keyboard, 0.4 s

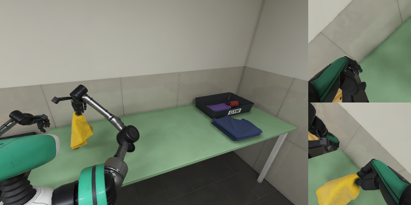R -454 445 746, -10 99 14, -58 -17 79, 0, tips 14 42 125, 22 54 127, 4 43 122, -12 47 121, -27 49 109. L -713 584 775, -4 98 17, 18 18 -97, 31, tips 15 -24 124, 21 -70 126, 4 -70 125, -13 -70 121, -27 -72 109. Base. Camera 774, 0 45 89, 100 -1 0

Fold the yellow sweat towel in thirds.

R> a4 r5 s5 q13
